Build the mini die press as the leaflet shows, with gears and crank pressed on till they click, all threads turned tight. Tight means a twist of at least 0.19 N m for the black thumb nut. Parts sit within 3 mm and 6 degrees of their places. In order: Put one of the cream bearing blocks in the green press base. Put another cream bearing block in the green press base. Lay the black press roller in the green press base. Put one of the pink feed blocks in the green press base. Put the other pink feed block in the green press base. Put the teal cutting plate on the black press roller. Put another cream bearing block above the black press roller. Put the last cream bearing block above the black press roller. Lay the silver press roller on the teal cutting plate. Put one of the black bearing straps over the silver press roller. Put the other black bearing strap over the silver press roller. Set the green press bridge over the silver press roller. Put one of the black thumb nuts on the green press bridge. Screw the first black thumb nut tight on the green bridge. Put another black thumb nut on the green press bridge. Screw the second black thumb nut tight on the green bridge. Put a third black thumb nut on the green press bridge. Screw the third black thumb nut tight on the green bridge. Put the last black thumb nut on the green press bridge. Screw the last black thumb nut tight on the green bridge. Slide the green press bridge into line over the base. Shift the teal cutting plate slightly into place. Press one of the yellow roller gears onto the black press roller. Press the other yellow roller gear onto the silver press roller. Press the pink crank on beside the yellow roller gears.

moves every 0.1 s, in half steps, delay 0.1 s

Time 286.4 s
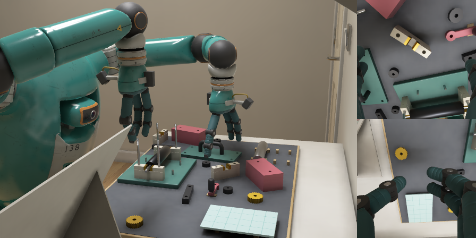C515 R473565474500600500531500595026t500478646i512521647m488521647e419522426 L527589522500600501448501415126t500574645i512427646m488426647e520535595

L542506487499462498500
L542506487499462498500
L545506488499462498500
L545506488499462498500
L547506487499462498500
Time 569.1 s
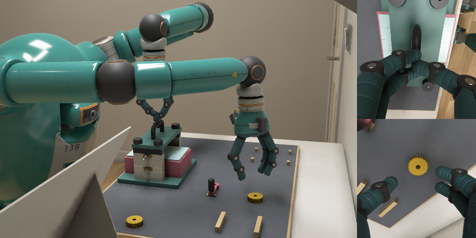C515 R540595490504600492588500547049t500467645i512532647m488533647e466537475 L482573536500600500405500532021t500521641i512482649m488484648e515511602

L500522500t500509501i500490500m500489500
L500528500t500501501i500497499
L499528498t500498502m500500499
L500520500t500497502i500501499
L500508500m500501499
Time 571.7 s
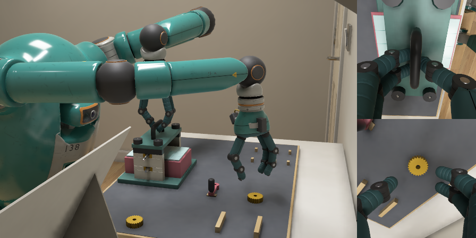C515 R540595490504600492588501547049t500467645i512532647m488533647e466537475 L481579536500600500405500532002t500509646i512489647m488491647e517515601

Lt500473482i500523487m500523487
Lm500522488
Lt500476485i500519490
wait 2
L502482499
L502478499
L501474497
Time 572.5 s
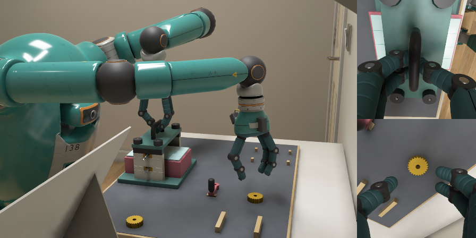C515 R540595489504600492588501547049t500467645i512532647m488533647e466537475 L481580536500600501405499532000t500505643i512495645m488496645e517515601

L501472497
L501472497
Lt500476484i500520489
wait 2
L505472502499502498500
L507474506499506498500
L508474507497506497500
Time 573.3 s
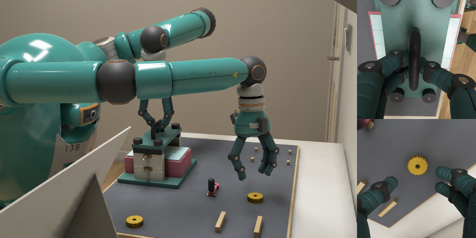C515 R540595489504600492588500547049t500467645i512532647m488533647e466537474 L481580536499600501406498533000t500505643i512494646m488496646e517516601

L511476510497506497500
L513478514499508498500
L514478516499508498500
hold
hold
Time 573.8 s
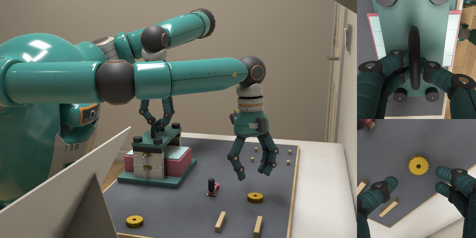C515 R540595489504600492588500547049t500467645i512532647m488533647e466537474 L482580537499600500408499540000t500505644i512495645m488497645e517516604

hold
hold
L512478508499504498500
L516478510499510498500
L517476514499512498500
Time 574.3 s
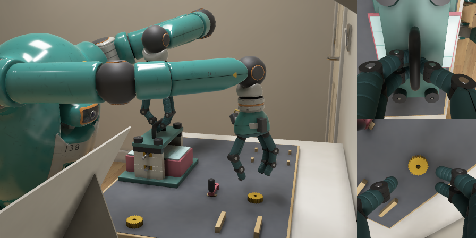C515 R540595489504600492588500547049t500467645i512532647m488533647e466537475 L482580538499600500409499542000t500505644i512495646m488497645e517517605

L521478517498510496500
L518476516499510498500
L517476512499512498500
L517476512499512498500e494486520
L515476513499512498500
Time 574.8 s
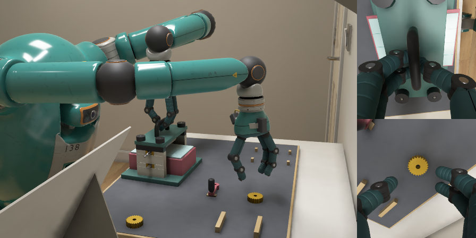C515 R540595489504600492588500547049t500467645i512532647m488533647e466537475 L485580541499600501414499552000t500505644i512495646m488497645e517517609

L515476513499512498500
L514476511497512499500
L513476509498508496500
hold
L510476502
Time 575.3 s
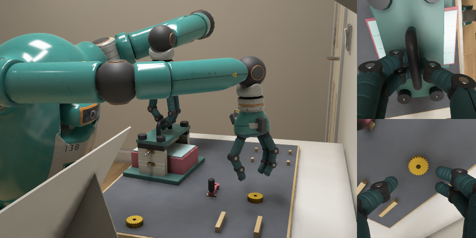C515 R540595489504600492588500547049t500467645i512532647m488533647e466537475 L486580544500600501419499559000t500505644i512494646m488498645e517517611

hold
hold
hold
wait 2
L501476502497504499500
L497476503497506499500
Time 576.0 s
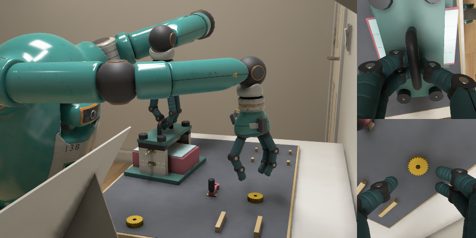C515 R540596489504600492588501547049t500467645i512532647m488533647e466537475 L487580544500600501419499559000t500505644i512494646m488498645e517517612

L493476503497508499500
L489476505499508498500
L487476506499510498500
L483476506500510500500
L481476507498510501500
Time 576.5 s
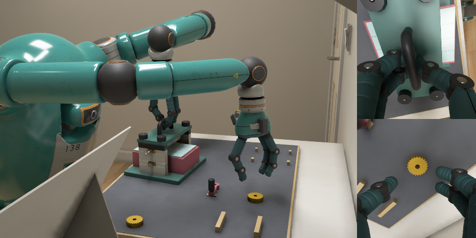C515 R540596489503600492588501547049t500467645i512532647m488533647e466537475 L486580545500600501424499564000t500502643i512491647m488496646e517517612

L479476507497508499500
L483478506497506499500
hold
hold
L492480502
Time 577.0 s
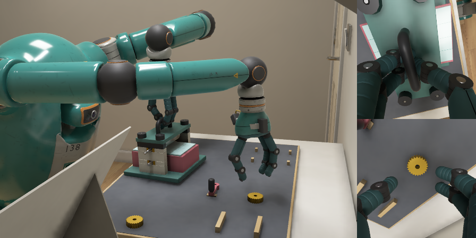C515 R540596489503600492588501547049t500467645i512532647m488533647e466537475 L485580545500600501425500567000t500501642i512491647m488496646e517517612

L496480500
L497478499499502498500
L500476500
L502476499
L504474500497500499500
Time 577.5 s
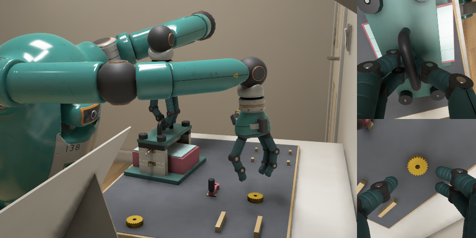C515 R540596489503600492588501547049t500467645i512532647m488533647e466537475 L486581545499600501425499567000t500501642i512491647m488496646e517518612

L506474504
L509476505
L509478505497492497500
L506482504498484496500
L505486502498480496500e495486504
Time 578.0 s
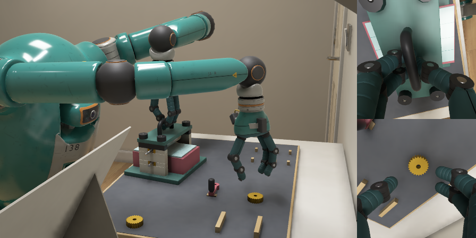C515 R540595489504600492588500547049t500467645i512532647m488533647e466537475 L486581545499600501422499562000t500502642i512493646m488497645e517518613

L504488500499478498500e496484506
L503490501497478499500t500478485i500522488m500520489
L502492499497482499500t500483490i500516492m500516492
L502492499t500494497i500505498m500506498
Lt500501500i500498500m500499500
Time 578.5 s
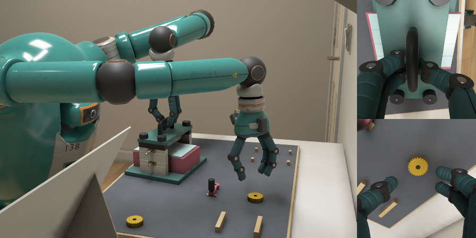C515 R540596490503600492588501547049t500467645i512532647m488533647e466537475 L486581545500600501413499550000t500502642i512496645m488497645e517517613

Lt500502500i500496500m500498500
Lt500503500i500496500m500497500
Lt500503499i500496500m500496499
Lt500514501i500487500m500486500
Lt500520501i500483500m500481500
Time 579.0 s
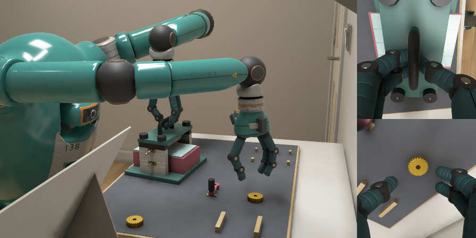C515 R540596490504600492588501547049t500467645i512532647m488533647e466537475 L487580545500600500413500549000t500508643i512489646m488491646e517517613

Li500488500
Lt500507501i500495500m500494500
hold
hold
L500478500
L500456500500498500500
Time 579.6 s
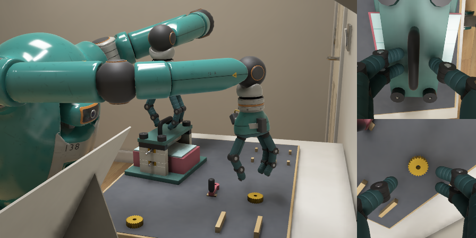C515 R540596490504600492588501547049t500467645i512532647m488533647e466537475 L487580545500600500413500549031t500525645i512476646m488476646e516516613

L502448499500492500500
L505454497500484500500t500505500i500495500m500495500
L510472493500476500500t500512500i500489500m500489500
L514490491500468500500
L514498491500464500500e496490495
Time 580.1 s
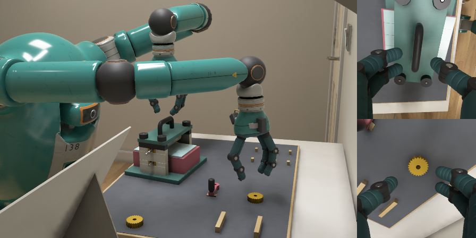C515 R540595490504600492588501547049t500467645i512532647m488533647e466537475 L488570544500600500408500539040t500529645i512472646m488472646e515512614

L514500491500464500500
L515502491500464500500
L515502491499464498500
L514502491499464498500
L514502491500464500500
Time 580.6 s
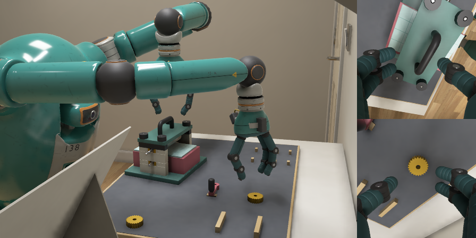C515 R540595490504600492588500547049t500467645i512532647m488533647e466537474 L492570541501600500400501503053t500536645i512466646m488466646e515511612

L514502491500464500500
L515502491500464500500e497492495
L514502491500464500500
L514500491500464500500
L514502491499464498500
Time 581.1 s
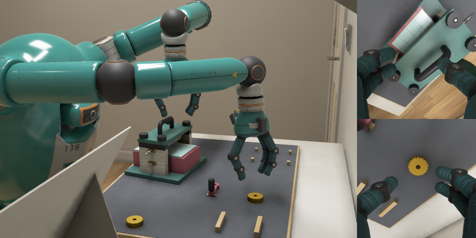C515 R540595490504600492588501547049t500467645i512532647m488533647e466537475 L496570539500600501405500470054t500536645i512466646m488466646e514510611

L514502491499464498500
L515502491500464500500
L515502491500464500500
L514504491502464499500
L515504493500464500500e497492493
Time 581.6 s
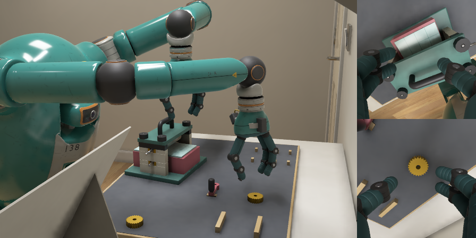C515 R540595490504600492588501547049t500467645i512532647m488533647e466537475 L500571536500600501420501439054t500536645i512466646m488466646e515510609

L515506493499466498500
L514512491499466498500
L509528491500470500500
L506542495500476500500
L502552499
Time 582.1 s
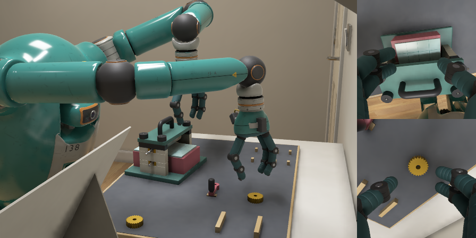C515 R540595490504600492588500547049t500467645i512532647m488533647e466537474 L503576534501600501442501418054t500536645i512466646m488466646e515511607

L497558503500496500500
L495552504
L496542502
L497524499
hold
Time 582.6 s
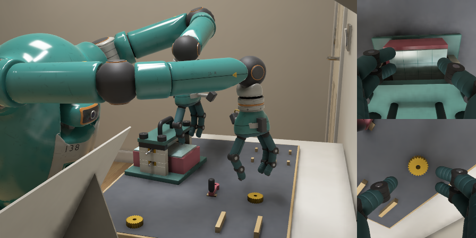C515 R540595490504600492588501547049t500467645i512532647m488533647e466537474 L502589535500600502445501416054t500536645i512466646m488466646e517516606

hold
hold
L498510501
L495522503e501502497
L495524503
L498518501
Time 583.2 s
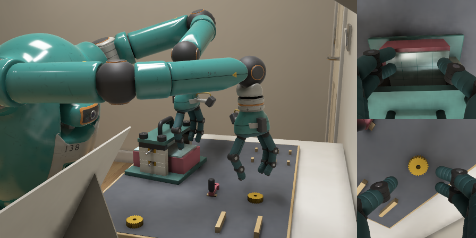C515 R540595490504600492588500547049t500467645i512532647m488533647e466537475 L502592535500600501445501416054t500536645i512466646m488466646e517517605

L500514500
L500510500
L500506500
hold
hold
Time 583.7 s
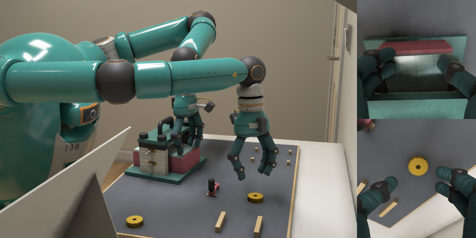C515 R540595490504600492588500547049t500467645i512532647m488533647e466537475 L501594535500600501445501416053t500536645i512466646m488466646e518518605

L503504503t500501501
Lm500499501
L503504503
L503504503
L506504504
Lt500499500m500499500
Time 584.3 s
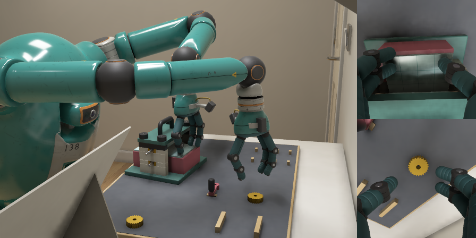C515 R540595490504600492588500547049t500467645i512532647m488533647e466537475 L502594535500600501445501416055t500537646i512466646m488465647e518518606

hold
hold
Lt500498500
L503506503
hold
L504504505502502499500t500497500
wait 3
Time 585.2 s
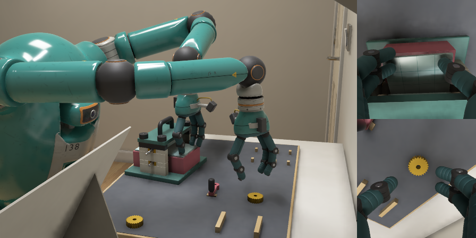C515 R540595490504600492588500547049t500467645i512532647m488533647e466537475 L503594536500600501444501417055t500537646i512466646m488465647e518518607

L501506502502502499500t500497500
L500504500502504499500
L498502501
L500496500
L502474499
L505450496t500500499
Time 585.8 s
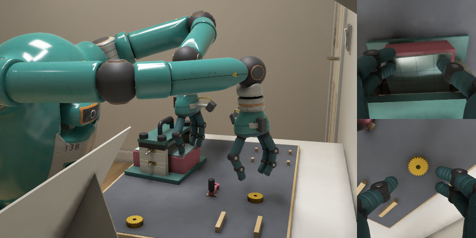C515 R540595490504600492588501547049t500467645i512532647m488533647e466537475 L503593536500600501443501418052t500534646i512466646m488465647e517517606

L505432496t500501500
L503424497500502500500t500502500
L500426500500510500500
L496440502501518502500e489472505
L491462504501528502500e492480506
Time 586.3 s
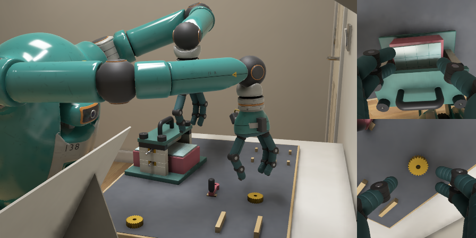C515 R540595490504600492588500547049t500467645i512532647m488533647e466537475 L503575535501600501439501421053t500536645i512465646m488465647e515510608

L487480506500534500500t500496500i500504500m500504500
L485492509500538500500t500495500i500505500m500505500
L485494509500538500500t500495500m500505500
L485498509500538500500t500495500i500505500m500505500
L484498508500538500500t500495500i500504500m500505500
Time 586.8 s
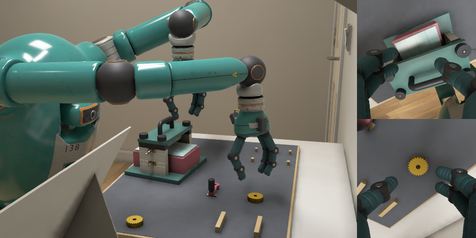C515 R540595490504600492588500547049t500467645i512532647m488533647e466537475 L500571537501600501417501445045t500531646i512470646m488469647e514509610

L484498508501538502500t500492498i500505499m500506499
L484496508501538502500t500498500i500502500m500502500
L484496508500538500500t500491498i500507499m500507499
L484496508500538500500t500502501i500500501m500500501e498496505
L485496509500538500500
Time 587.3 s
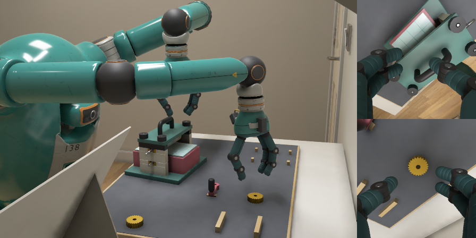C515 R540595490504600492588500547049t500467645i512532647m488533647e466537474 L495570539501600501403501478029t500522644i512476646m488476646e514510611

L485496509500538500500m500497500
L484496508501538502500
L485496507501538502500
L485496507500538500500
L485498509500536500500
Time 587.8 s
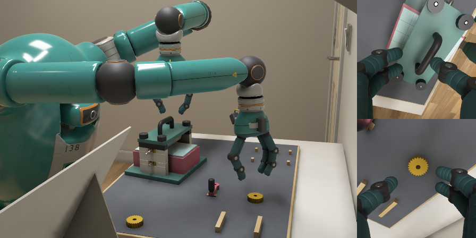C515 R540595490504600492588501547049t500467645i512532647m488533647e466537474 L491569541500600500401500513035t500527646i512474647m488474646e515511612

L485496509500536500500e498496505
L484496508501536502500
L487496506501532502500
L491500504500524500500
L495498503498512501500
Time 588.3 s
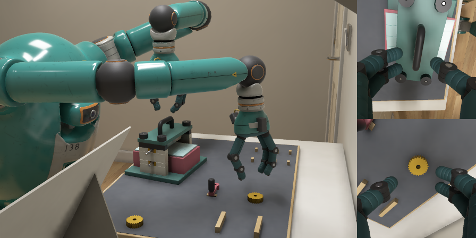C515 R540595490504600492588501547049t500467645i512532647m488533647e466537475 L488568544500600500410500544036t500527646i512474647m488474646e515511613

hold
L500500500500500500500
hold
R500500500500502500500 L500498500
R500500500500512500500 L499488503
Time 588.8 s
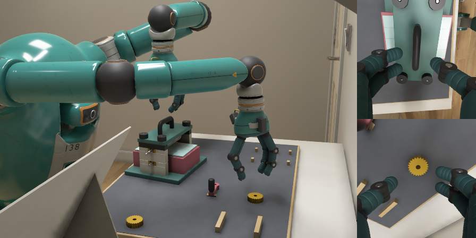C515 R540595490504600492588501547049t500467645i512532647m488533647e466537475 L487568544500600500411500547036t500527646i512474647m488474646e515511613

R501500502500524500500 L500476504500502500500
R503500501500524500500 L501480502
R502500499500520500500
hold
R500500500500504500500
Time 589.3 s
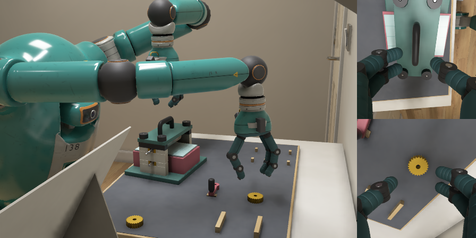C515 R540595490502600492595501532049t500467645i512532647m488533647e466537477 L487564544500600500412500547036t500527646i512474647m488474646e514509614

hold
hold
R503522501
R504544500
R504554500
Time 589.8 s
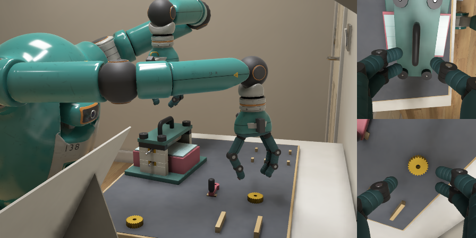C515 R540598490502600492595501530049t500467645i512532647m488533647e467540478 L487564544500600500412500547036t500527646i512474647m488474646e514509614

R505546497
R503540497
R501532497
R499520498
hold
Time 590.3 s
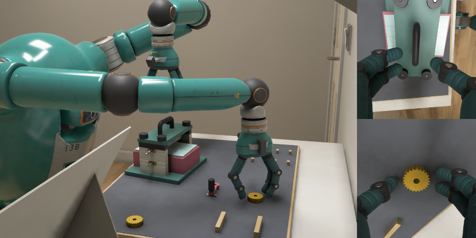C515 R541609489502600492595501530049t500467645i512532647m488533647e467545480 L487564544500600500412500547036t500527646i512474647m488474646e514509614

hold
Rt500504500i500496500m500496500
Rt500505500i500495500m500495500
Rt500505500i500495500m500495500
Rt500505500i500495500m500495500
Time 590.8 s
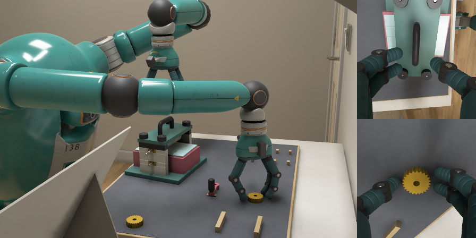C515 R541610489502600492595500530042t500470645i512530647m488529647e467545479 L487564544500600500412500547036t500527646i512474647m488474646e514509614

Rt500505500i500495500m500495500
Rt500505500i500495500m500495500
Rt500505500i500495500m500495500
Rt500505500i500495500m500495500
Rt500499500i500495500m500499500
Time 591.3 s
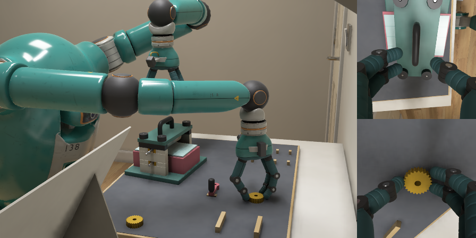C515 R541609489502600492595500530031t500476646i512525647m488524647e467545479 L487564544500600500412500547036t500527646i512474647m488474646e514509614

Rt500499500i500495500
Ri500494500
Ri500494500
Ri500497500
R500502500t500508498i500495498m500494498
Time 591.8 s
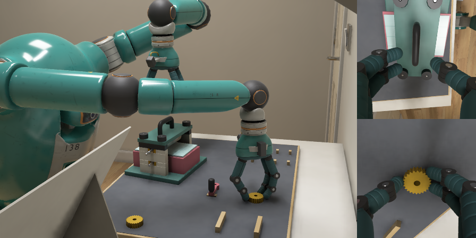C515 R541609489502600492595500530030t500475646i512520648m488523647e467545479 L487564544500600500412500547036t500527646i512474647m488474646e514509614

Rt500514495i500490496m500489496
Rt500519493i500486494m500485495
hold
hold
R500474500t500514495i500490497m500489497 L500520500
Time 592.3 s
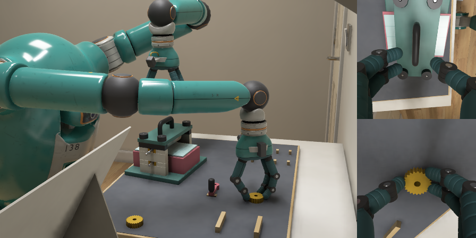C515 R541610489502600492595501530026t500477645i512518646m488522646e467546479 L487564544500600500412500547036t500527646i512474647m488474646e514509614

R500446500t500512496i500492497m500490497 L500538500
R498424501502500499500 L500544500502498499500
R488422503506502499500e491454471 L500542500e505514496
R466434507517506499500 L500538500e504510498
R443456511528510498500t500513496i500490497 L500532500t500496500i500505500m500504500
